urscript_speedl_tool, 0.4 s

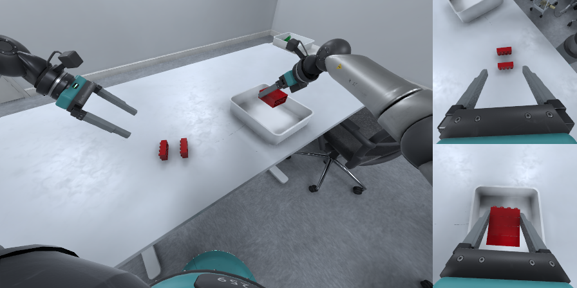R 195 338 531, -35 76 54, 84 1 53, 63. L -238 302 329, 64 77 7, 12 0 -99, 80. Camera 454, 0 77 64, 100 0 0

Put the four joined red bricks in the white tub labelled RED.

speedl(in_tool([-0.002, 0.009, 0.003, -0.02, 0.00, 0.03]), a=5) # right
rq_move(89) # right
speedl(in_tool([0.000, 0.000, 0.000, 0.00, 0.00, 0.00]), a=5) # left
rq_move(0) # left
